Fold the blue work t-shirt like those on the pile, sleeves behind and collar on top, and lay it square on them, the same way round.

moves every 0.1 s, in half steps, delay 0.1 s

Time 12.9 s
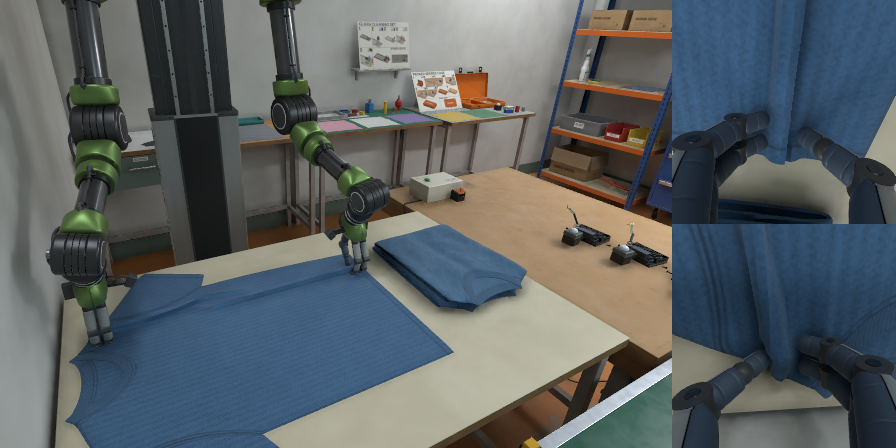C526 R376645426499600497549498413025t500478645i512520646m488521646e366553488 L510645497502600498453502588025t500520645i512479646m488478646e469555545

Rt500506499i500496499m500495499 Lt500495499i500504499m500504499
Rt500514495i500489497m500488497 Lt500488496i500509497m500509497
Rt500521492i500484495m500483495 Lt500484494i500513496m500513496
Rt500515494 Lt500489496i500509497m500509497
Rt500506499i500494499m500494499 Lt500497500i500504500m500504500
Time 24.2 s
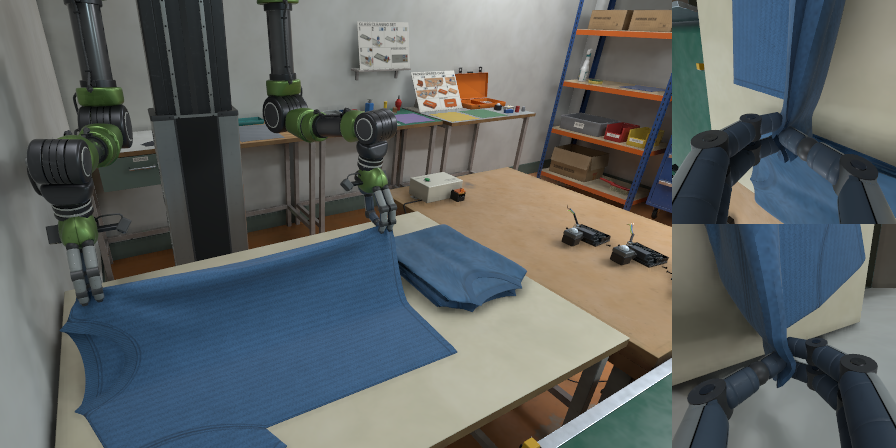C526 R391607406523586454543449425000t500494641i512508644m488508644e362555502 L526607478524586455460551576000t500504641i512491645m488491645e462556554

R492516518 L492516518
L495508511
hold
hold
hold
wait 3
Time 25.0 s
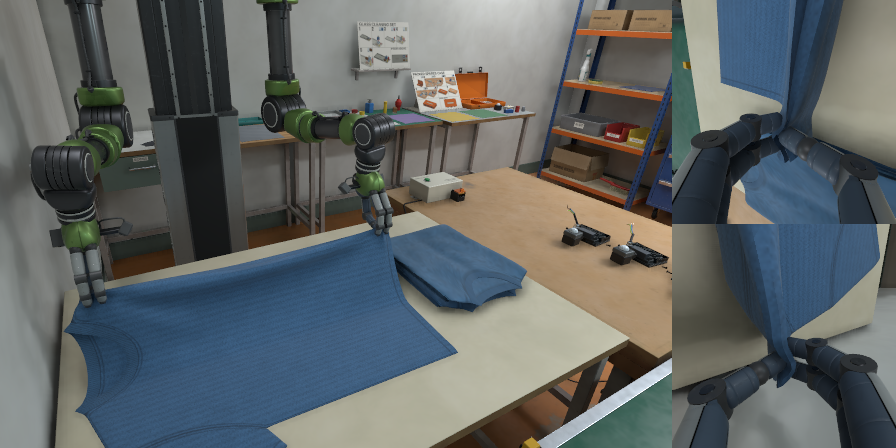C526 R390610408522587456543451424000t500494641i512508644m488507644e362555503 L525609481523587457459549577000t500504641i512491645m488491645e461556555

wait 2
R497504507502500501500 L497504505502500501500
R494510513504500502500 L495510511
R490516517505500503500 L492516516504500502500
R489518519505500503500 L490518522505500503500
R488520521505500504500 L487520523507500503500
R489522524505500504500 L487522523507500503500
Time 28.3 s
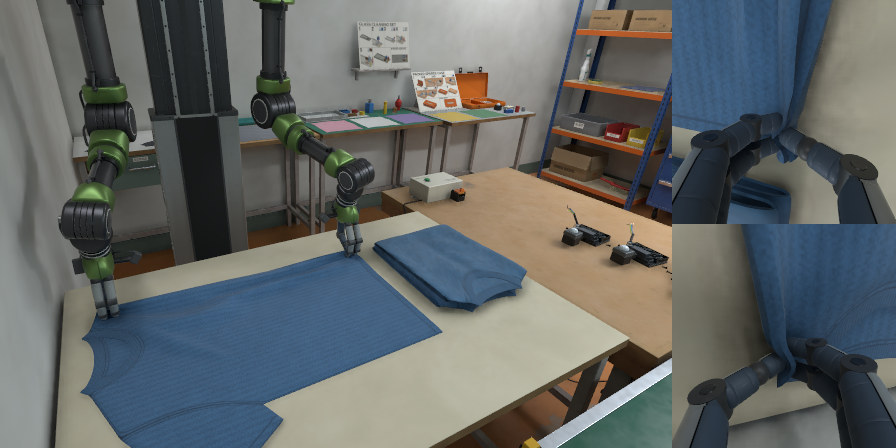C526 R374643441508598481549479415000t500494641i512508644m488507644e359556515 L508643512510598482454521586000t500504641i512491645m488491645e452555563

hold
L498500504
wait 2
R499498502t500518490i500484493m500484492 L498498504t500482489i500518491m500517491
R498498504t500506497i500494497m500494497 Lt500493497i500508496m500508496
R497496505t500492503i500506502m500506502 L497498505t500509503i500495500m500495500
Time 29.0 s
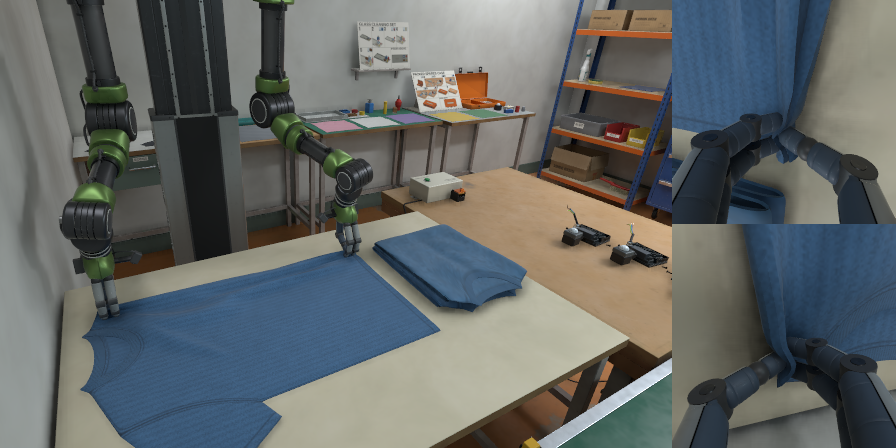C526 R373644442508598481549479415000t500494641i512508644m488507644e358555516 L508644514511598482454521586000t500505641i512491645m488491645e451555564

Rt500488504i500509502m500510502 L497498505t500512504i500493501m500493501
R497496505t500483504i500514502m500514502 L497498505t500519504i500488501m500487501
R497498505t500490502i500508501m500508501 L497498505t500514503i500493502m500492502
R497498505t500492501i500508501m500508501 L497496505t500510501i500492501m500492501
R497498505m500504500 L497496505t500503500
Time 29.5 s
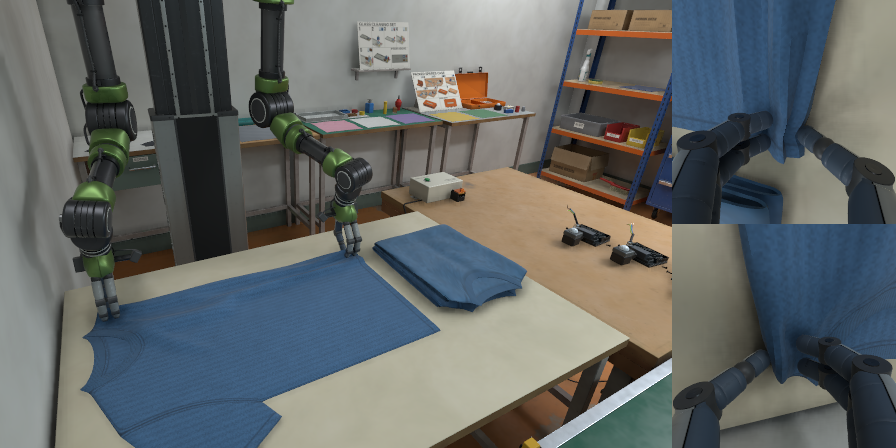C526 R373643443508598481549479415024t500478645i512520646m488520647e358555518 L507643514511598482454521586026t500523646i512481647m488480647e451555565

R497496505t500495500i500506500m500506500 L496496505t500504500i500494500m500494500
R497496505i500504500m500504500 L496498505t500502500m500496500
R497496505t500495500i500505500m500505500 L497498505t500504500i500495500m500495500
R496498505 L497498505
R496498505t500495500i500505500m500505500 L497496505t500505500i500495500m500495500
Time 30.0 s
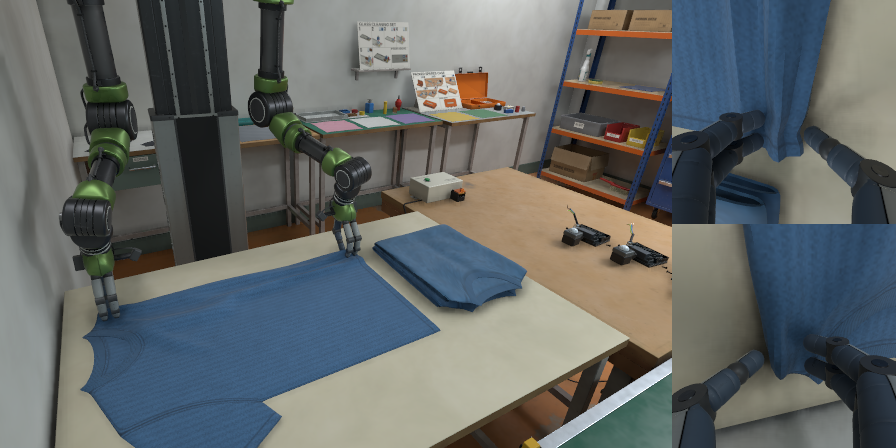C526 R372643443508598481549479415036t500472646i512526647m488526647e358555518 L507643515511598482454521586036t500527646i512474647m488474647e450555565

R497498505 L497496505t500503500i500497500m500497500
R497496505t500495500i500505500m500505500 L497496505t500505500i500494500m500495500
L497498505t500503500i500497500m500497500
R497496505t500495500i500505500m500505500 L497498505t500506500i500494500m500494500
L497498505t500503500i500497500m500497500
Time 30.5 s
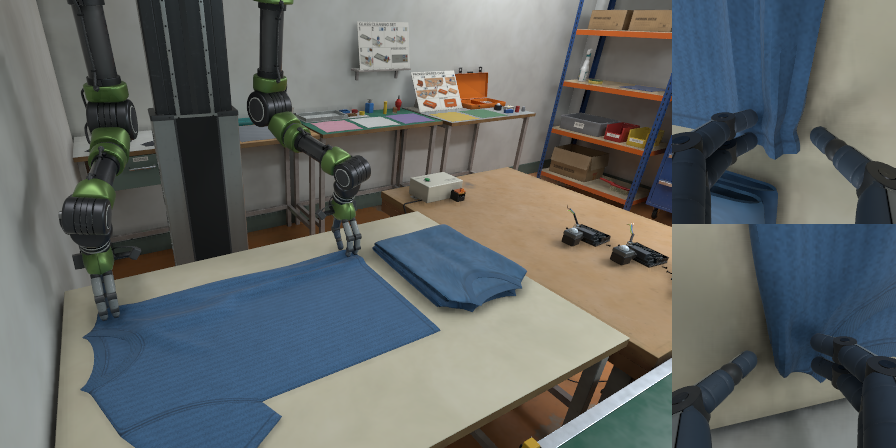C526 R372642444508598481549479415048t500467646i512532647m488532647e358555519 L506642516511598482454521586048t500533646i512468647m488468647e449554566

R497498505t500495500i500505500m500505500 L497496505t500506500i500494500m500494500
R497496505i500504500m500504500 L497496505
R497490505498500499500 L497490505
R497484505 L497484505498500499500
R497478507497500496500 L497476505496500498500
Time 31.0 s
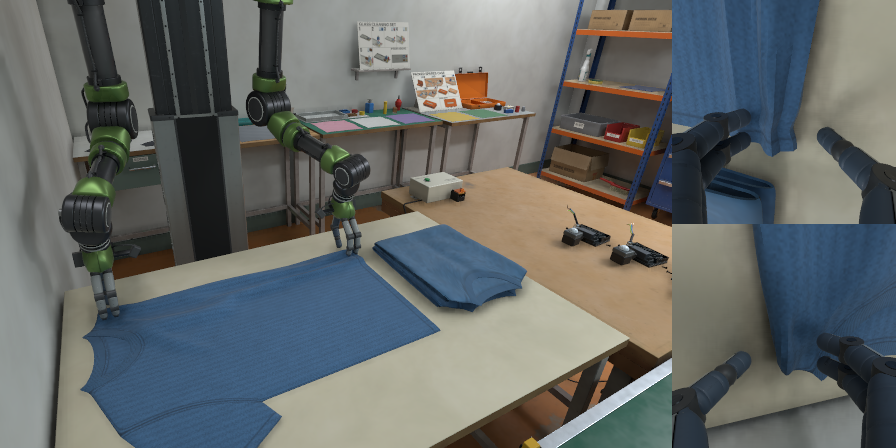C526 R371641445508598480549479415059t500461646i512537647m488537647e357555521 L506641517511598481454521586060t500539646i512462647m488462647e448554567

R495472506 L495472506
R495466506497500496500 L495468506496498498500
R495462506495500497500 L495464506495500497500
R497460507495500497500 L497460507495500497500
R496462509495500497500 L496460509495500497500
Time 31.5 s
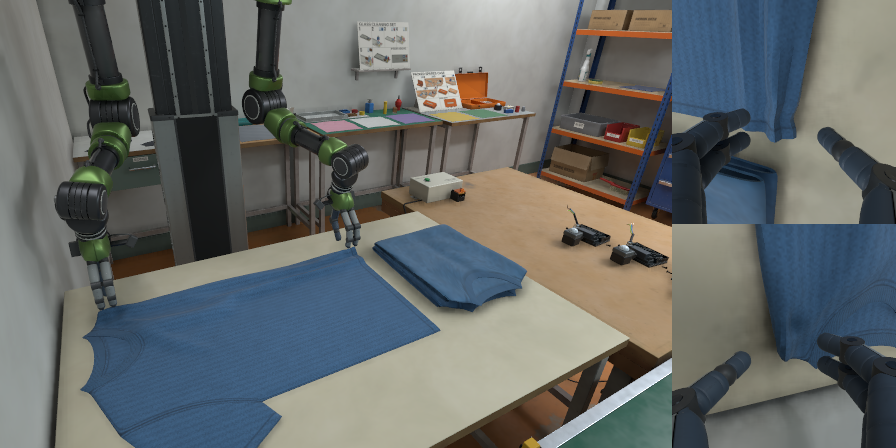C526 R371635446510597478548476416059t500461646i512538647m488538647e357554525 L505635518512597479454524586060t500539646i512462647m488462647e445554569

R497472505 L497470507
hold
R499494502
hold
hold
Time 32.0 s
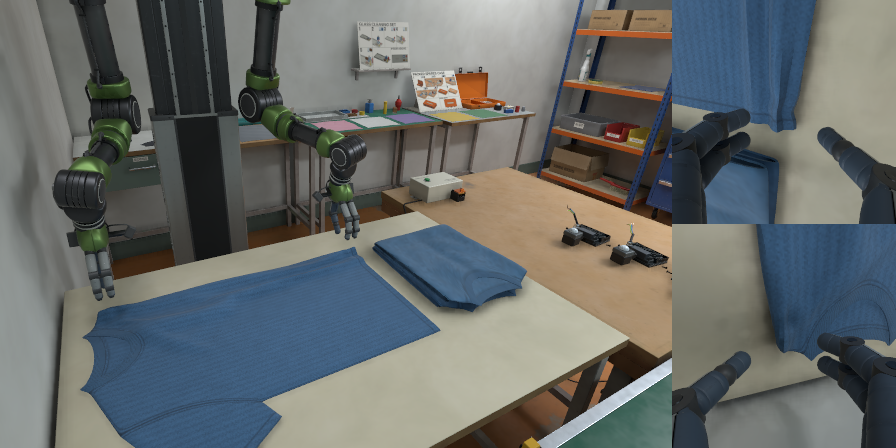C526 R370631447511596476548474416059t500461646i512538647m488538647e356554528 L505631519513596477454526585060t500539646i512462647m488462647e442553571

L500500500
hold
R502498501 L500500500
R510498498501508498500 L501498494499492502500
R520496496504516497500 L503496488498484504500
R532494497505528494500 L504494482498472508500
R539492496508534493500 L503492479498464510500
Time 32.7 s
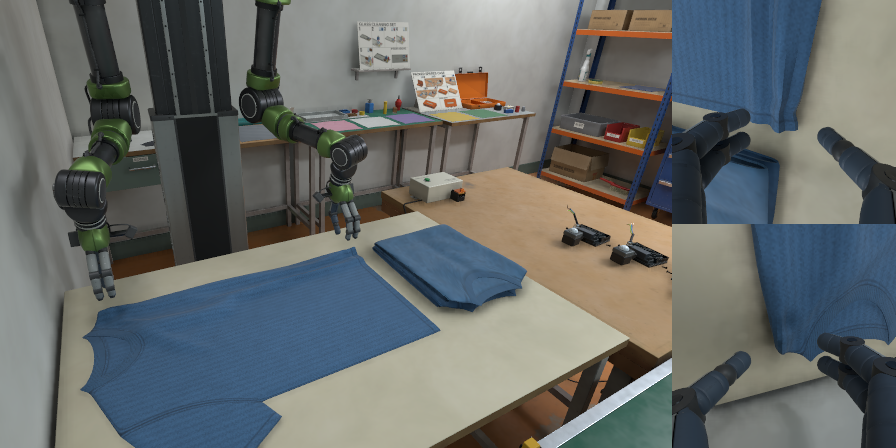C526 R372631446511597476545474414059t500461646i512538647m488538647e356554527 L505631518513596477451526583060t500539646i512462647m488462647e443553570

R546490497509540491500 L502490477497460512500
R548490496509544491500 L502490477497456512500
R550490497509546491500 L503490475497456512500
R549490494509546491500 L504490473499454513500
R550490492507546490500 L505490471499454513500
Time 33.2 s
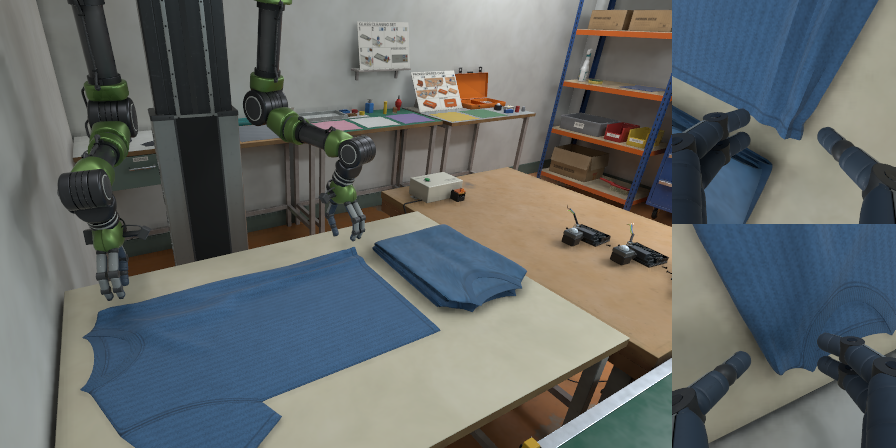C526 R381629445509597479517477404059t500461646i512538647m488538647e356555522 L506629513512597479428523565060t500539646i512462647m488462647e447554567

R549490490507546490500 L505490469499454513500
R549492490509546491500 L508492468498454510500
R548494487508546493500 L508494468498454510500
R547494484508546493500 L508494468498454510500
R545496484506546492500 L510494465498454510500
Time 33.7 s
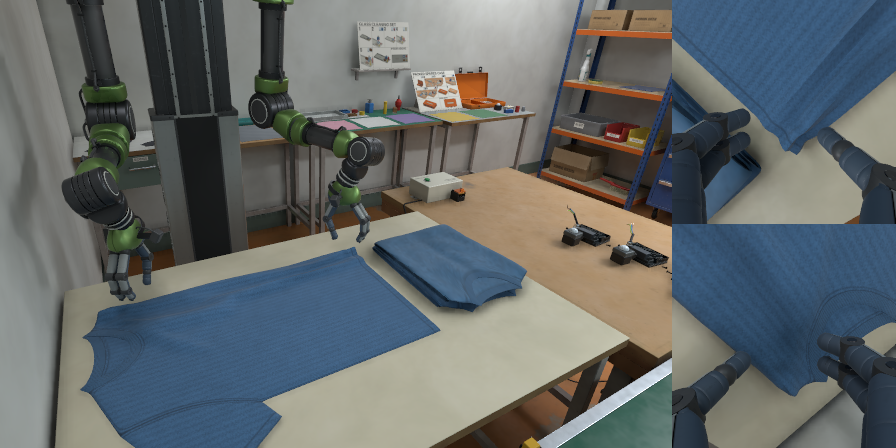C526 R392627443508598481480483403059t500461646i512538647m488538647e358555517 L507627506510598482408516535060t500539646i512462647m488462647e452555562

R544496481506546492500 L512494466498452510500
R543496478506546492500 L512496464498452510500
R541496477506546492500 L512496464498454510500
R539498474506546492500 L512498464498454508500
R537500473506546492500 L515498463498454508500
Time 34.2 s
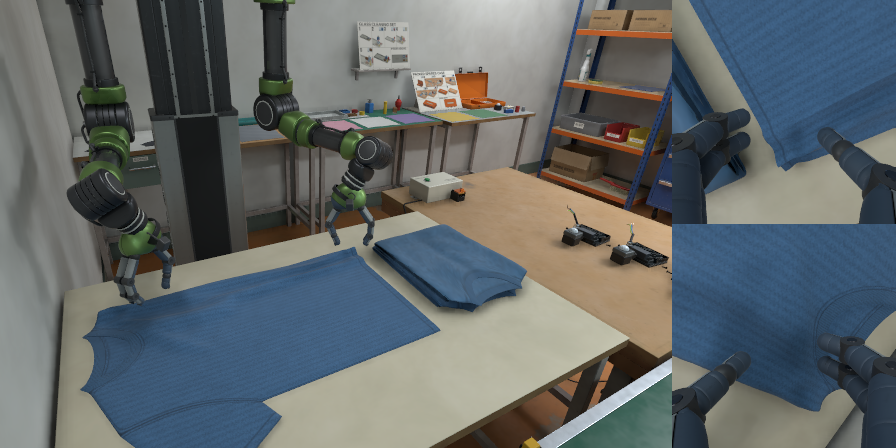C526 R401627438507598483452488413059t500461646i512538647m488538647e359556513 L510627499509598485401510505060t500539646i512462647m488462647e455556560

R535500472507546494500 L515500463498454508500
R531500470507546494500 L517502464498454508500
R530502468505546494500 L517502464498452508500
R527504466505546494500 L520504463498452508500
R525504465504546495500 L518504462498452508500
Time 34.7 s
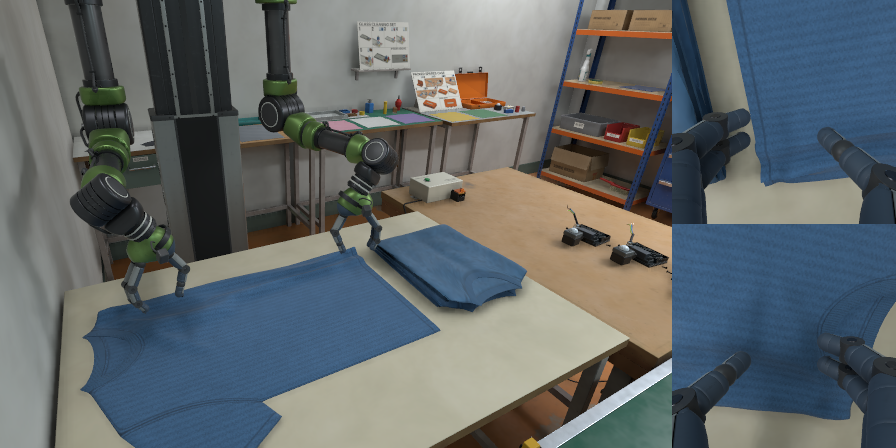C526 R409627431506599486423495436059t500461646i512538647m488538647e361556507 L513627490508599488405504468060t500539646i512462647m488462647e460556556

R523504464504548495500 L520504463499454506500
R520506463504548495500 L520506463501454507500
R518506462504548495500 L521506464501454507500
R514508460504546495500 L521508464499454506500
R512510459505546498500 L521508464499452506500
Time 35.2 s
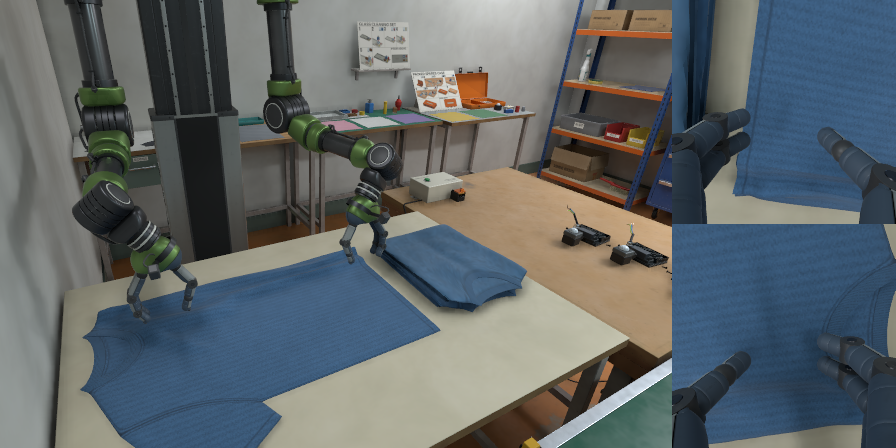C526 R413628423504599488406500466059t500461646i512538647m488538647e363555502 L518628482506599491421499438060t500539646i512462647m488462647e464556552

R509510458505546498500 L520510465500452504500
R507510457504546497500 L523510464500452504500
R502510457504548497500 L522512466500454504500
R500512458504548497500 L524512467500454504500
R498512457504548497500 L523512469500454504500
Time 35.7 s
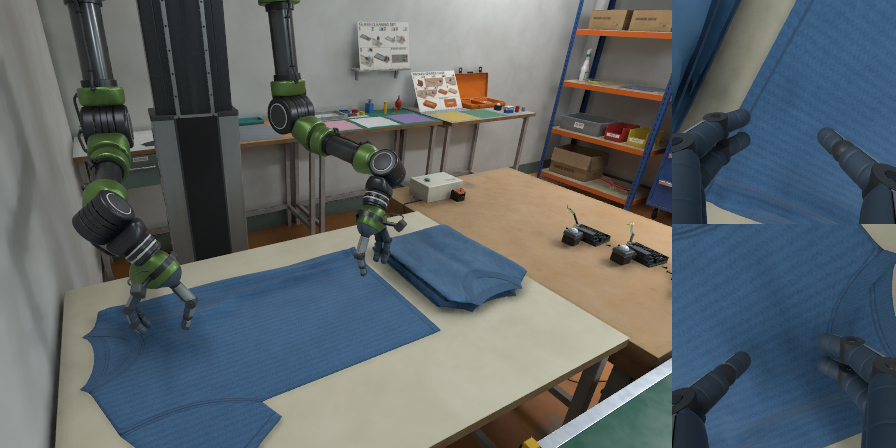C526 R415631415502600490400502495059t500461646i512538647m488538647e365555498 L522631475505600493444497417060t500539646i512462647m488462647e467555550

R496514456503546499500 L522512471502452505500
R492514455503546499500 L522512471502452505500
R489514457504546500500 L522514471503452504500
R487514457503548499500 L523516473501452503500
R484516457504548500500 L523514475501454503500
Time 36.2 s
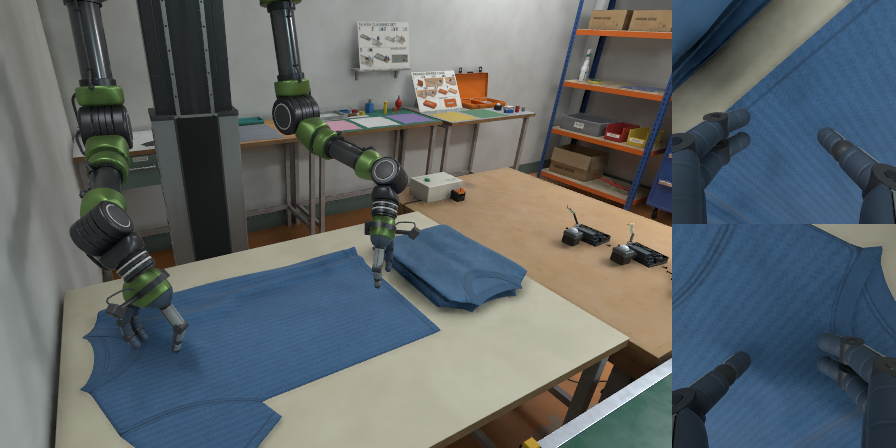C526 R414634405500600494405502532059t500461646i512538647m488538647e367554491 L527634468503600497479498402060t500539646i512462647m488462647e471555545

R484516457503548499500 L522514477501454503500
R482516458503546499500 L522516477501454503500
R480516458502546501500 L522516477503452504500
R477516459504546502500 L523516480503452504500
R475516460504548502500 L520516481504452502500
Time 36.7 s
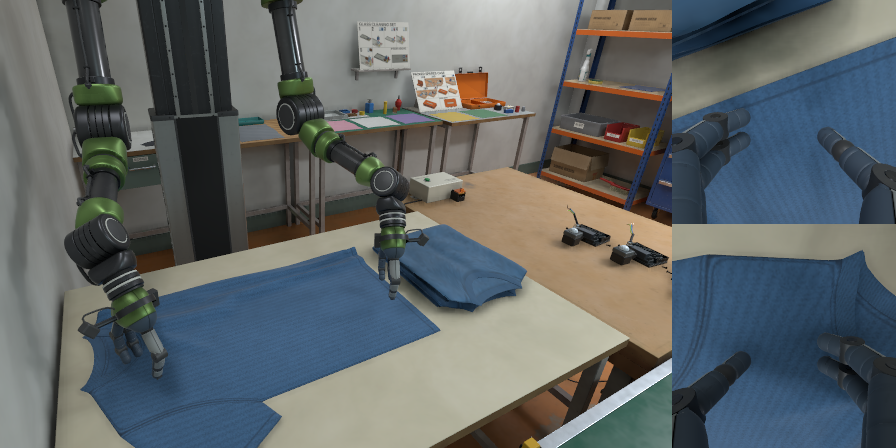C526 R410638396499600497422501562059t500461646i512538647m488538647e369552484 L532638463501600499513499401060t500539646i512462647m488462647e474553540

R476514462504546502500 L519514482502454501500
R477514465502542501500 L518514484502458501500
R481512469501536503500 L516512485502464501500
R486510474501528503500 L512510488502472501500
R491506482501518503500 L509506491502482501500
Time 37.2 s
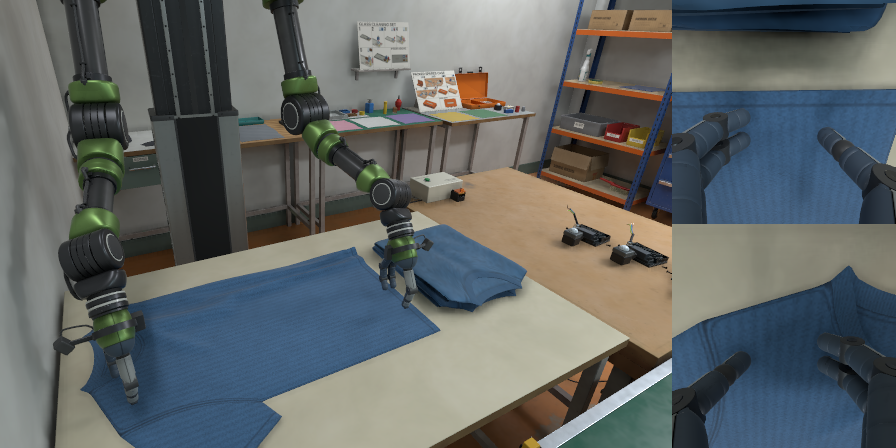C526 R406641389498600500442499582059t500461646i512538647m488538647e371550478 L536641459499600501540501408060t500539646i512462647m488462647e477552536

hold
hold
hold
hold
hold
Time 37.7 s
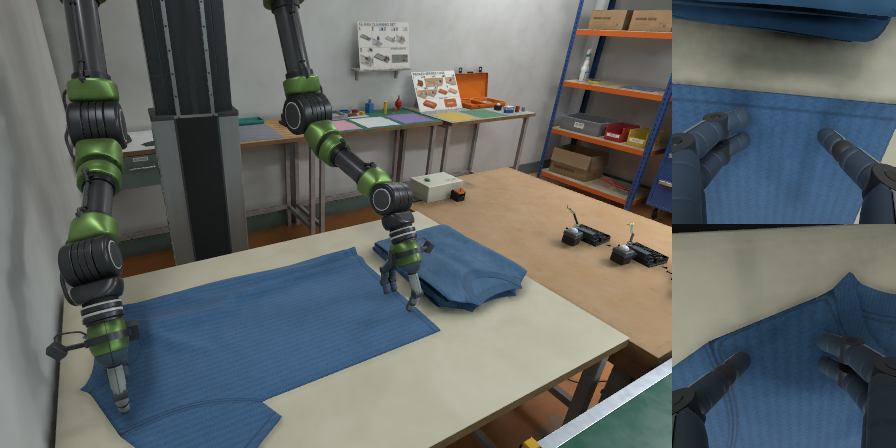C526 R405642386496600500449498586059t500461646i512538647m488538647e372549476 L537642458499600502547502412060t500539646i512462647m488462647e479551534

L499498502
R499500502 L499500502
R498504504 L498504504
R496508503 L497508505
R496510505 L497510505
R496510505 L497510505
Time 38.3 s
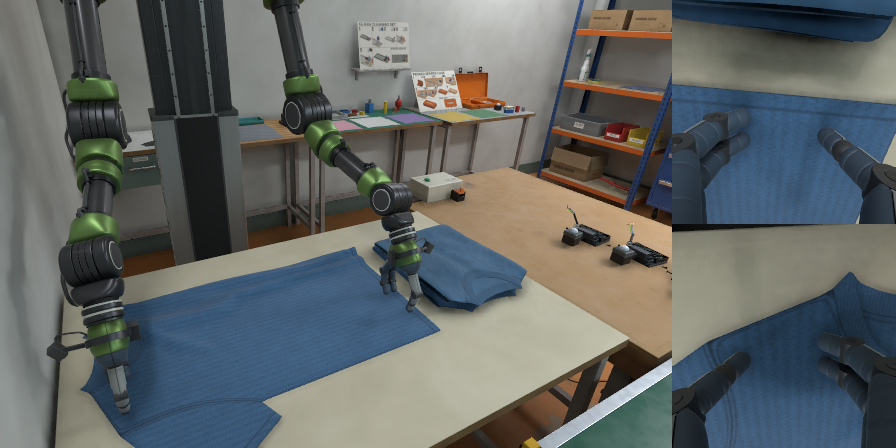C526 R404643387496600500449498586059t500461646i512538647m488538647e372548475 L537643458499600502547502412060t500539646i512462647m488462647e479551534

R496510505 L498510504
R496510503498500499500 L498508504
R496508503 L498508504
R496508503 L497508505
R496506503 L497506505
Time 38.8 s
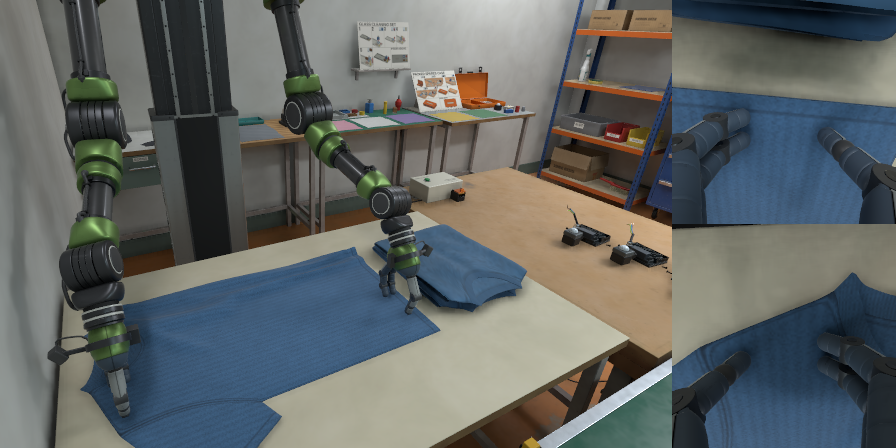C526 R404645387497600500449498586059t500461646i512538647m488538647e372548475 L537645459499600502547502412060t500539646i512462647m488462647e479551533

R496506503 L497506505
hold
Rm500501500
Lt500499500
Rt500499500i500501500
hold
Rt500501500
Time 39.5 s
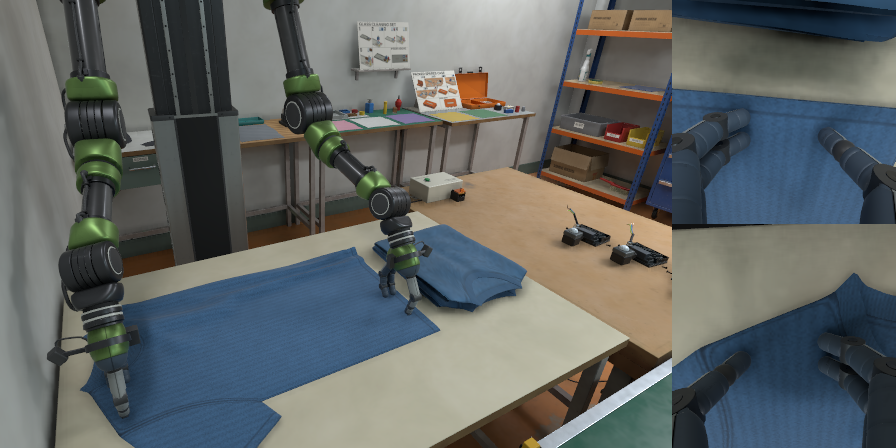C526 R404645387497600500449499586060t500461645i512538647m488538646e372548474 L537645459499600501547501412061t500540646i512462647m488462647e479551533

R497506505t500505499i500496499m500496500 Lt500494499i500505499m500505499
R497506507t500512498i500491499m500491499 L495504506t500487498i500510499m500510499
R496506509t500520496i500484498m500484498 L494504508t500478495i500517497m500517497
R493504510t500527492i500478496m500477496 L494504508t500473492i500522495m500522495
Rt500520494i500482496 L497502507t500480494
R494502508t500511497i500488498m500489498 L497500507t500491498i500510498m500510498
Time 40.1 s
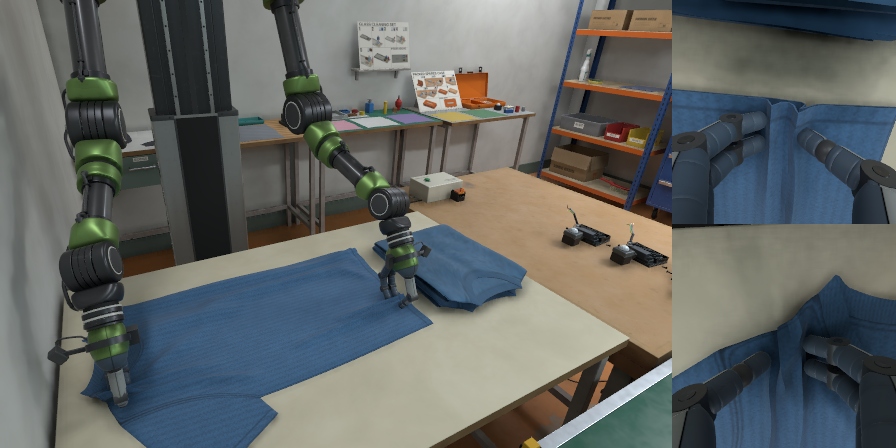C526 R403646388496600500449498586019t500484640i512521644m488521643e372548475 L536646460499600502547502412018t500516640i512480643m488480643e479551534

R497500507t500498502i500499501m500499501 L497498507t500503502i500500501m500500501
R496500509t500488505i500507503m500507503 L494498508t500512506i500492504m500492504
R496500509t500482506i500512503m500512504 L494498508t500517506i500487504m500487504
R496500509t500487505i500510503m500510504 L494498508t500513505i500491503m500491503
R496502509t500492503i500509503m500509503 L496500509t500510503i500493502m500493502
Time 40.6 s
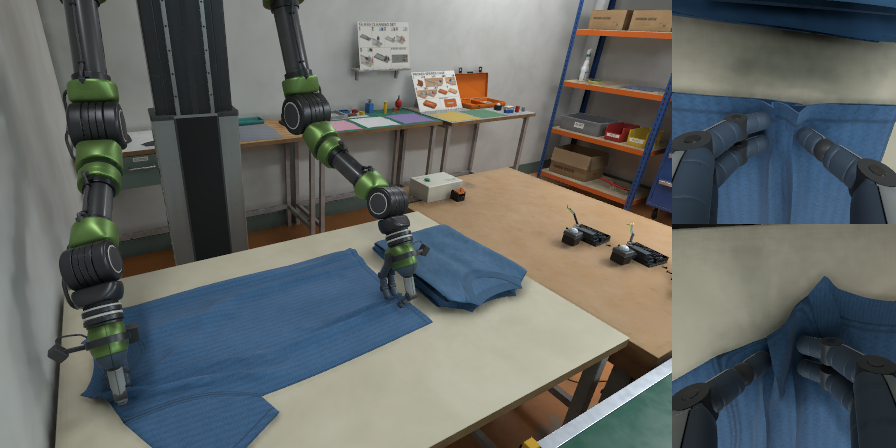C526 R403646389497600499449499586029t500476644i512523645m488522645e371549477 L535645461499600502547502412030t500523644i512476646m488477646e477552535

R496504509i500504502m500504502 L497502507t500504502i500498501m500498501
R496506509t500503500i500497500m500498500 L497504505t500497500i500503500m500503500
R496506509t500511497i500491498m500492498 L496504505t500490497i500508498m500508498
R495506511t500520493i500484495m500485496 L494504508t500482494i500514496m500514496
Rt500526488i500479492m500479493 L494504508t500475489i500520493m500520493
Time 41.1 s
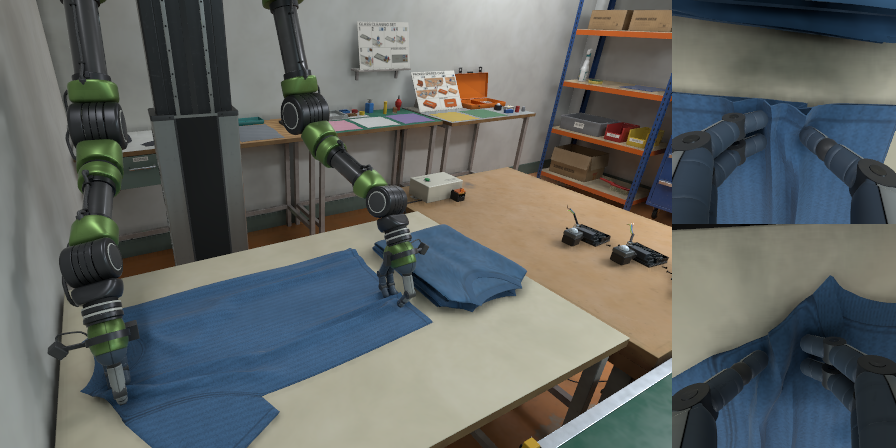C526 R402646390497600499449499586023t500480644i512521646m488520645e370550478 L535646462499600502547502412024t500520644i512479646m488479646e477552536

R494502508t500519491i500483494 L496500509t500481492
R495500506t500510496i500490497m500490497 L497498507t500489496i500511497m500511497
R494498508t500507499i500492499m500492499 L497498507t500495500i500506499m500506499
R496500509t500509497i500491498m500491498 L497500507t500496500i500506499
R496500509t500511496i500490497m500490497 L495500506t500495499m500506499
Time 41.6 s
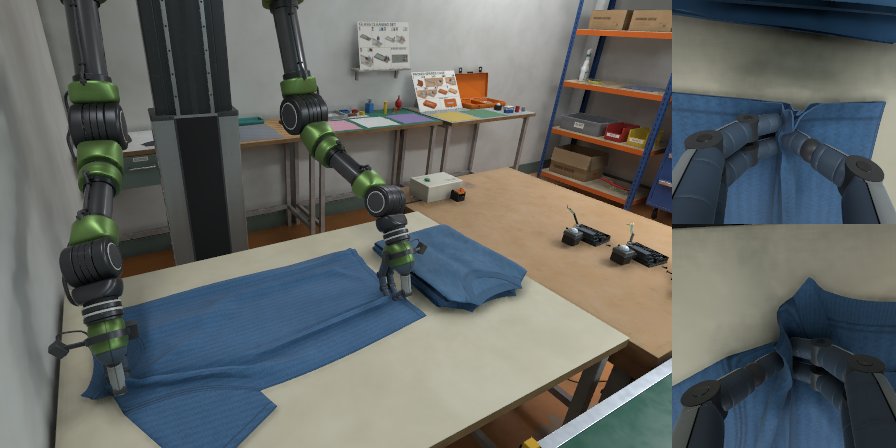C526 R401646391497600500449499586001t500491640i512511644m488509644e370550480 L534646463499600502547502412000t500506640i512490644m488491643e476553537

R497500507t500514494i500487495m500487495 L494500508t500492497i500509497m500508497
R494500508t500518491i500483493m500484493 L494500508t500484491i500516493m500516493
R493502510t500519489i500482492m500483492 L495500511t500483491i500517493
Rt500520489 Li500516493
Lt500485492i500515494m500514494
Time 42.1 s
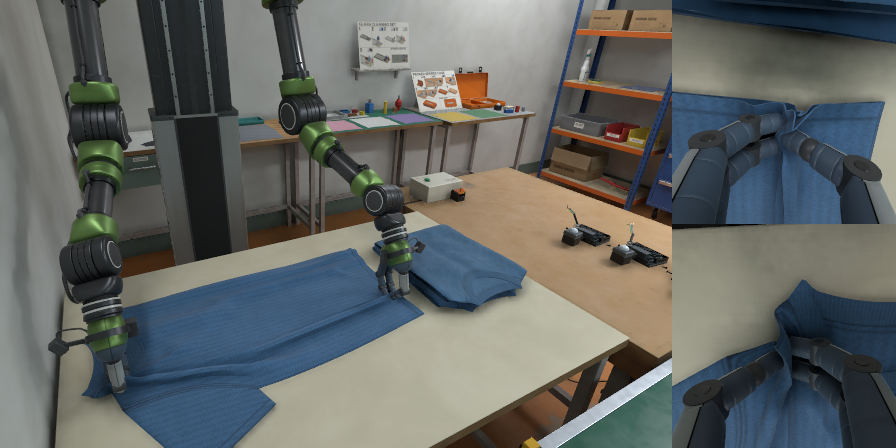C526 R401646393497600500449499586001t500492641i512510644m488509644e369551482 L534646465499600502547502412000t500506640i512491644m488492643e475553539

Lt500486493i500514494
Lt500484491i500515493m500515493
L497500501t500481490i500517492m500517492
R498500504 Lt500481489i500518491
hold
Lt500481489m500518491
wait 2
R499494502502500501500 L499494502
R496488503 L498488504
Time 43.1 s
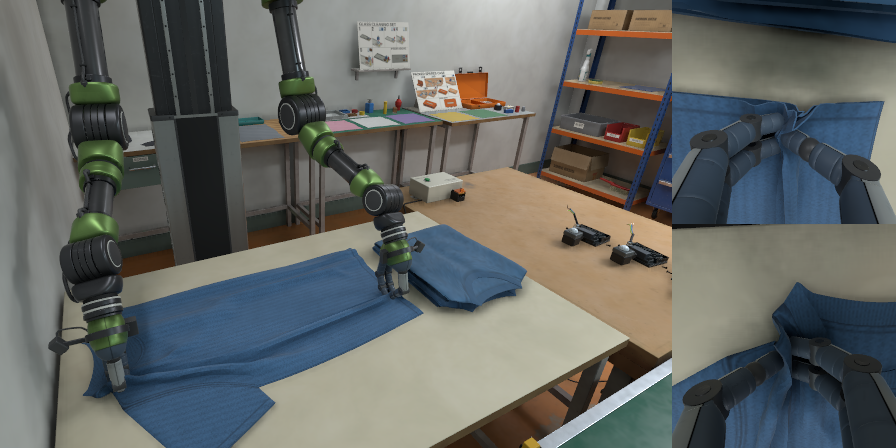C526 R400646393497600500449499586001t500492641i512510644m488509644e369551482 L533646465499600502547502412000t500506641i512492644m488493644e474553539

R494480508504500502500m500482492 L496480509502500501500
R491476514 L492476516
R489472519504500502500 L490472522502500501500
R486472525 L489470524504500502500
R486468526504500502500i500481492 L488468525
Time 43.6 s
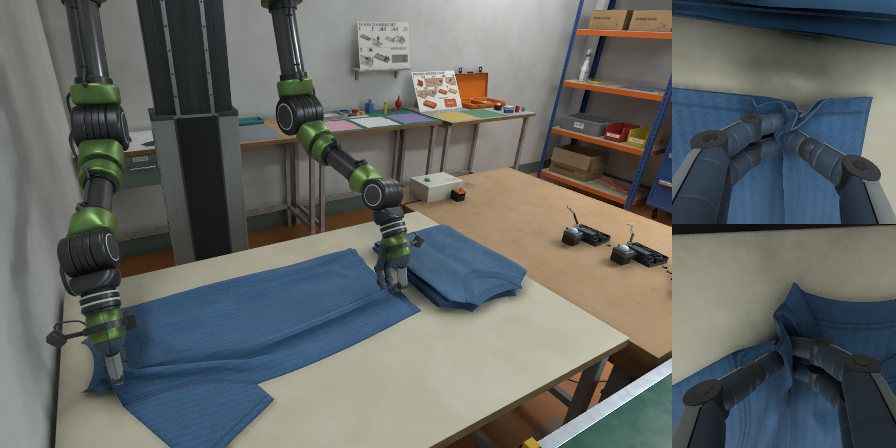C526 R399642395496600502449496586001t500492641i512510644m488509644e368552485 L532642467498600503547503412000t500505641i512492644m488493644e472554542

R484468526i500481491 L488466525504500502500
R484466526504500502500 L487466529504500502500
R483464527504500502500t500521489 L484464530504500502500
R484462530504500502500 L483462532504500502500
R482460534504500502500m500482491 L482460534504500502500
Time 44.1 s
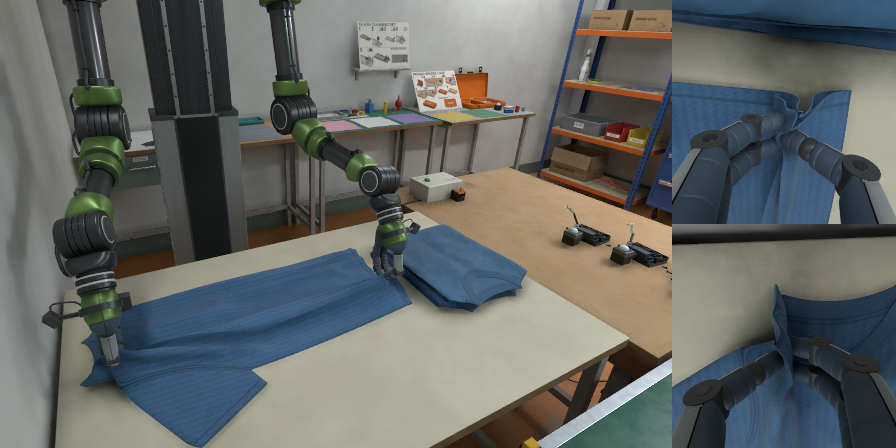C526 R396635401495600504449494586001t500492641i512510645m488509644e365554494 L529635473497600506547506412000t500505641i512492644m488493644e467555548

R480458533505500504500t500521488 L484460534505500503500
R480458535 L484458534
R480456533505500503500 L483458536505500503500
R479456536505500503500 L480456537505500503500
R480454535505500503500 L480454537505500504500
